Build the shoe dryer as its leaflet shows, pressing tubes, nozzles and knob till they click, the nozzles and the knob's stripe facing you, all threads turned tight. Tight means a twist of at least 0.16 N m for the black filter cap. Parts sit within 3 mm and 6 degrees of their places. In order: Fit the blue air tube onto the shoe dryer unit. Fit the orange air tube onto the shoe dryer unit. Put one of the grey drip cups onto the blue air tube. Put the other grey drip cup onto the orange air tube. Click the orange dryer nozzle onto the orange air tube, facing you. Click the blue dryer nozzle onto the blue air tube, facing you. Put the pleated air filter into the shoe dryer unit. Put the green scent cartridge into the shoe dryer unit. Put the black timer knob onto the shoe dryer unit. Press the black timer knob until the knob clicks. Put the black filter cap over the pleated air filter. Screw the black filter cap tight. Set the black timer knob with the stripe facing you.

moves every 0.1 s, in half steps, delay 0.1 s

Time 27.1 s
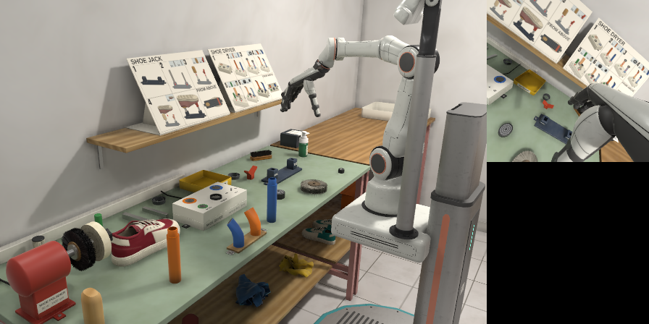C519 R561601721500600501421499562136t521485675i530648677m506649678r482650673l460647646e638539612

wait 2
Ri501500500m501500500r500485502l500497502
Ri503500500m502500500r501441491l502469509
Ri503500500m503500500r502416458l509424494
Rr503430424l510414454
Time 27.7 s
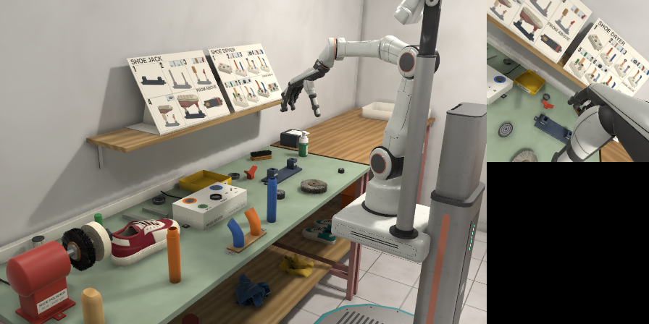C519 R561601721500600501421499562136t521485675i532648677m507649678r483607670l462626654e638539612

Rr502469435l506446436
Rr501494471l501486452
Ri501500500r501500497l500501478
Ri501498501r501500496l501502491
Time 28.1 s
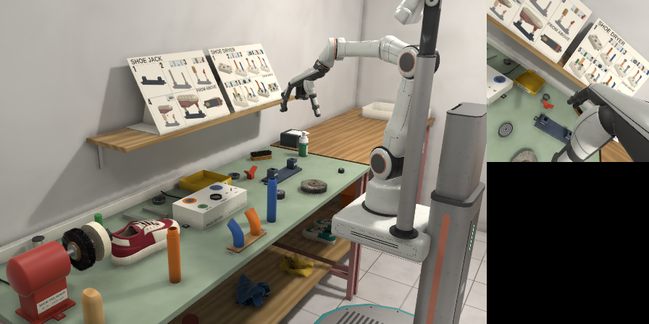C519 R561601721500600501422499562136t521484675i533648677m509649678r485556599l469555591e638539612

R496502494500502500500t500506501i500491501m500494500l501501495
R491508483500506500500t500511502i500486501m500488500
R484516467500512500500t500512501i500488500m500488500
R475524452498518500500t500513500i500490499m500488500
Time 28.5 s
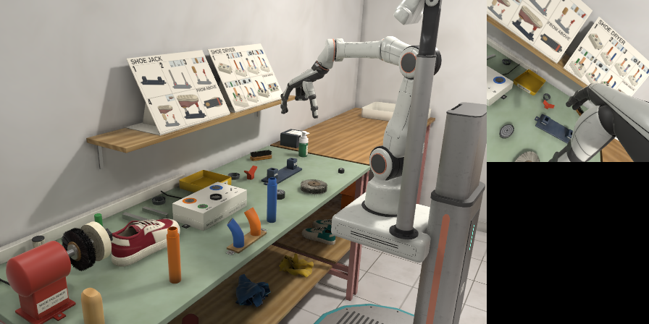C519 R560603718500600501424500565124t521493677i533636678m509640678r486557594l470556585e639539611

R470530442498522502500t500510500i500489500m500488500
R468532438498526502500t500511500i500488500m500488500
R468530438498526502500t500512500i500487500m500488500
R468530438498524502500t500510500i500488500m500488500
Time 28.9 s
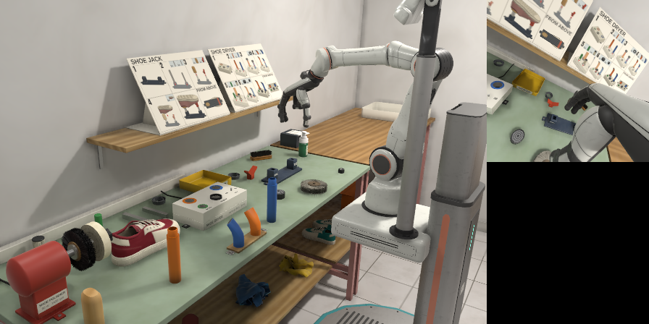C519 R553609705499600499436500577095t521507677i533622678m509625678r486557594l470556585e647541608

R470532436498526502500t500510500i500488500m500488500
R472532434498526502500t500510500i500490500m500488500
R474530434498526502500t500510500i500495500m500490500
R476530434498524504500t500509500i500497500m500495500
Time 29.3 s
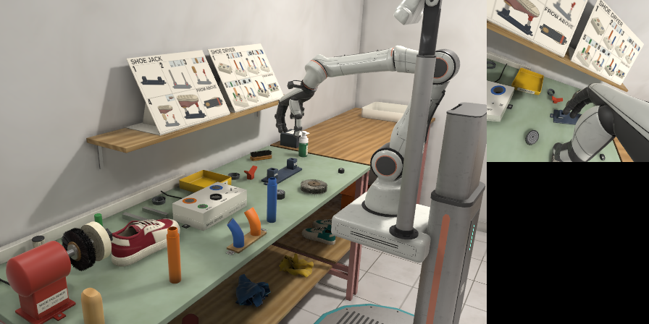C519 R546616691497600499453500588067t521520677i533607678m509610678r486557594l470556585e655543610

R480530433498524506500t500503499i500496499m500497499r500500499
R485530431498524506500t501519496i499488498m500489497r500501496l500500497
R485530431498524504500t500502500i501500500m500499500r499500500l501500500
R487532429496524504500t500511499i500496500m500495500r500500499l500500499
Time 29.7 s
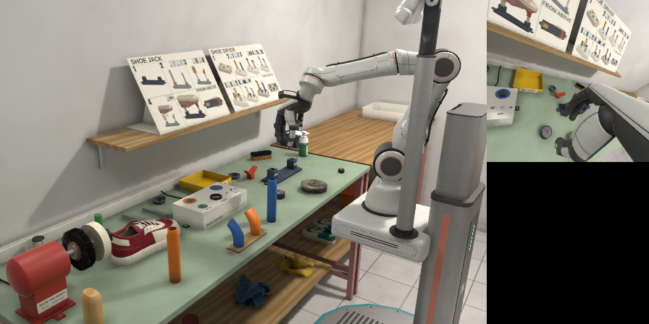C519 R542623676493600500470498595044t522534675i533599677m509600676r486557592l470556583e659543618

R489530429498522506500t499492502i501506501m500505502r500500502l500500502
R491530427498522506500
R493530427498522506500
R493530427498522506500
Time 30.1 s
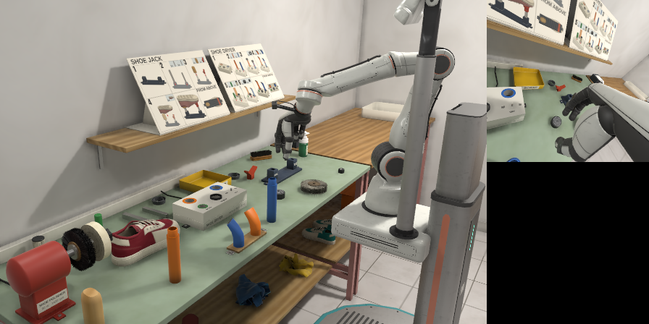C519 R539629660488599502488497599054t521529677i534604678m509604678r486557594l469556585e656541626

R493530429498522504500
R493530431498522504500
R492524441496518504500
R495516460496512502500
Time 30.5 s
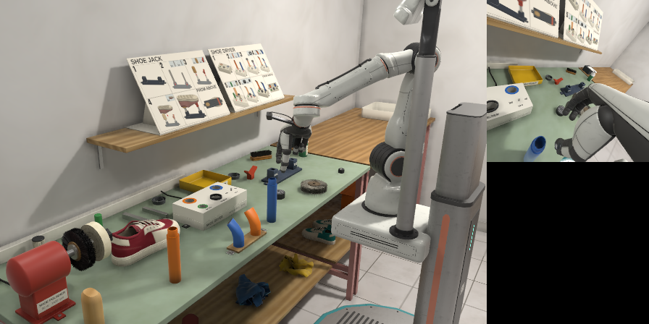C519 R537636645483598505505495600055t521528677i534605678m509605678r486557594l469556585e646539630

R499510480496506500500
R500504494496502500500
hold
hold
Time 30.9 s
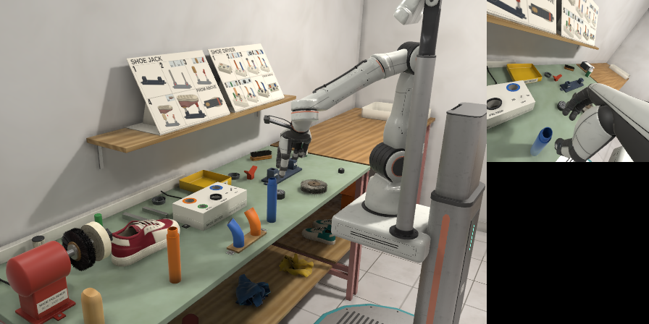C519 R536637640483598505509497600056t521528677i534605678m509605678r486557594l469556585e641538630

hold
hold
hold
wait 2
R496510498
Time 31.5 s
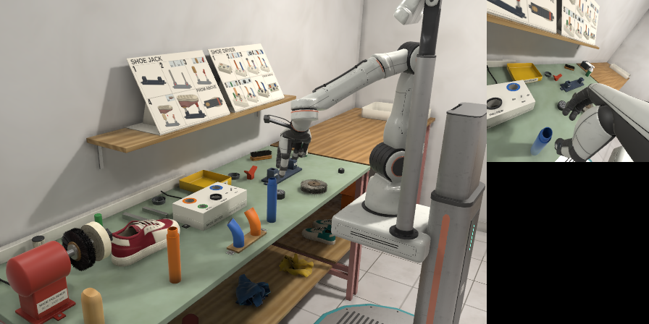C519 R536637640483598504509497600056t521528677i534605678m509605678r486557594l469556585e642538630

R489524491
R479544485
R473554482
R475554486
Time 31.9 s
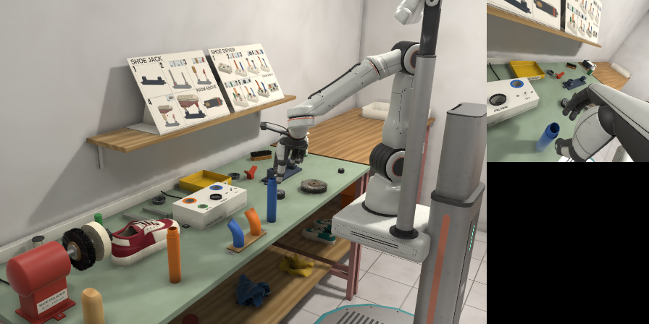C519 R532644638483599504509497600056t521528677i534605678m509605678r486557594l469556585e636538628

R481544491
R488534495
R494524500
R498510502
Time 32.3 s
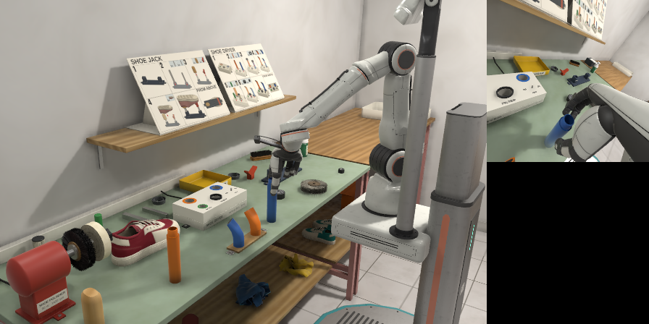C519 R528654636483599504509497600056t521528677i534605678m509605678r486557594l469556585e625538625

hold
R502498502
Rt500505500i500498500m500497500
Rt500507500i500496500m500495500
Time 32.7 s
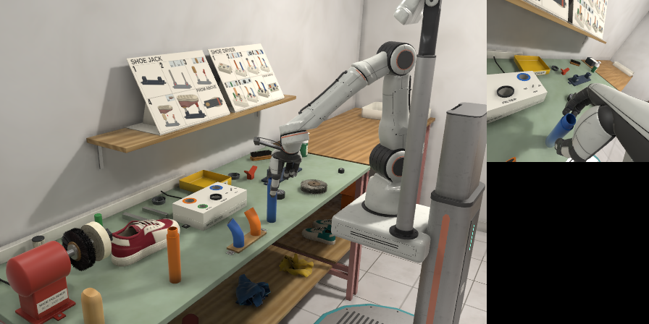C519 R528655636483598504509497600055t521528677i534605678m509605678r486557594l469556585e624538625

R502498500500502500500t500507500i500496500m500495500
Rt500505500i500496500m500495500
Rt500504500i500496500m500495500
Rt500504500i500496500m500495500
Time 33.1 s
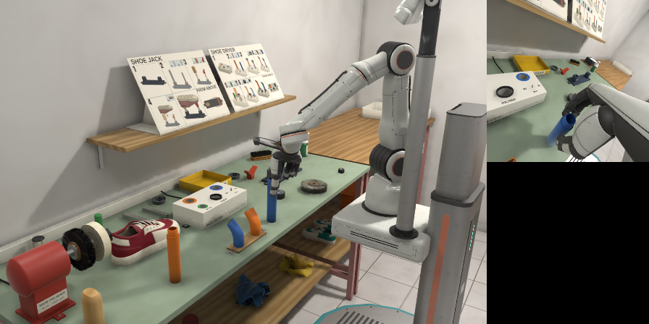C519 R528655636483598504510497599042t521536677i534600678m509598678r486557594l469556585e624538625

Rt500504500i500496500m500495500
Rt500504500i500496500m500495500
Rt500505500i500496500m500495500
Rt500505500i500496500m500495500
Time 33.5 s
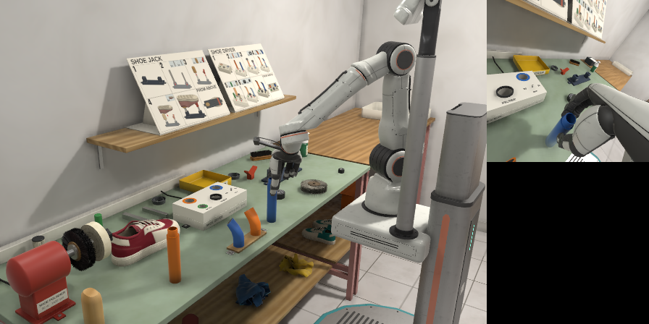C519 R528655636483598504510497599031t521540677i534595678m508592678r486557594l469556585e624538625

Rt500500499i499500500m500494500
R502500502t500505499i499498500m500498499r500500499l501500499
Rt501514496i499494498m500495497r500500496l501500497
Rt502518495i499493498m500495496l501501496
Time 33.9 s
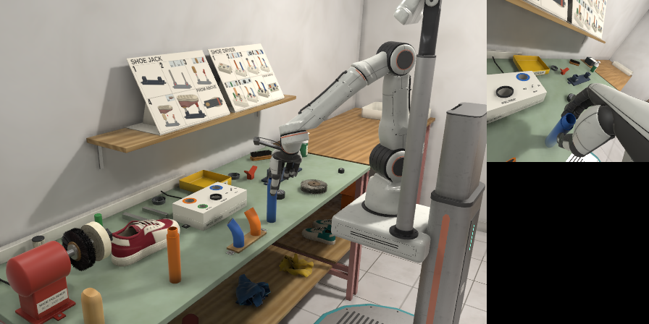C519 R528655636483598504510497599029t521541677i533593678m509589678r486557593l470556584e624538625

Rm500494497r500500496l501501496
Ri499492498m500493497r500500496l501501496
Rt501515496i499491498r500500496
Rm500492497r500501496l500501497
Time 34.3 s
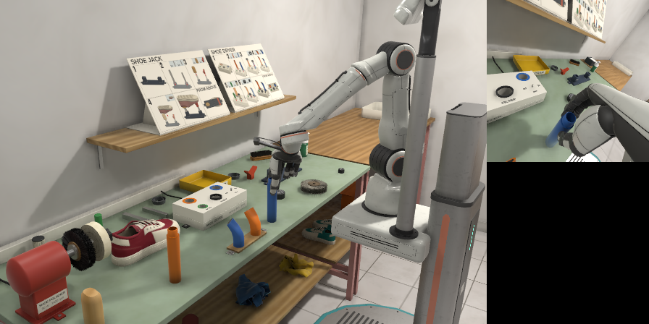C519 R528655636483598504510497599027t522543676i534594678m509589677r486557588l470557579e624538625

Rt501516496r500501496l500501497
R500496502t501517496i498491498r499501496l500501497
R500486502m500491497r499501496l500501497
R500474504t502518495i499490497l500501497
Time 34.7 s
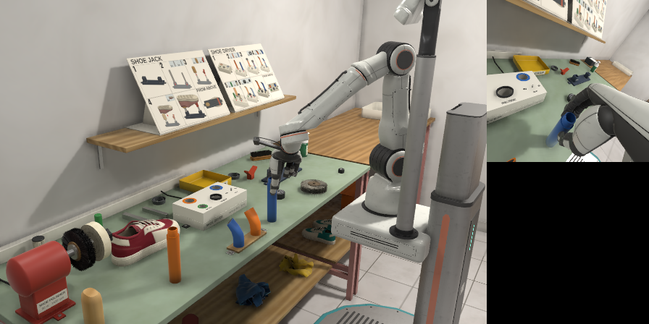C519 R528654636483599504510497599026t521543676i534593678m509589677r486558583l470558575e624538625

R487458515r500502498
R472446528
R455444545t502519495r500502499l500500499
R442448556t502522493i498489497m499490496r499502499
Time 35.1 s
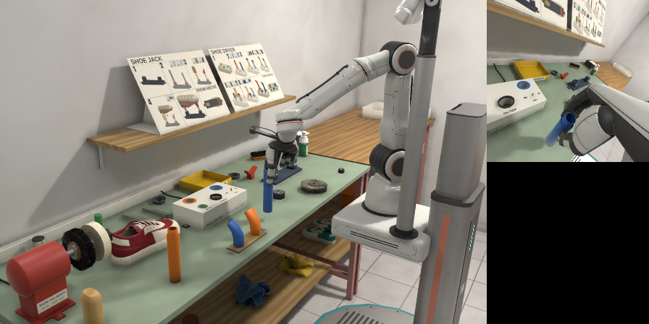C519 R524645640483599504510498600026t521543676i534593678m509589678r486560580l469559573e626538626

R436452564
R434456564502500502500t503522493
R434458564
R434464564504500502500
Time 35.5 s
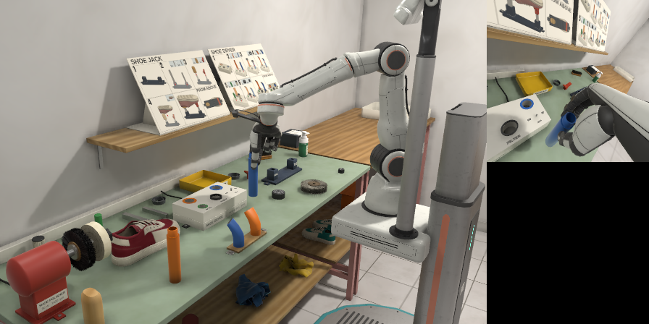C519 R509634654484599504509498600026t521544676i534593678m509589678r485561580l469559572e620538626

R432476566
R429490567
R434508562504500504500
R442522552
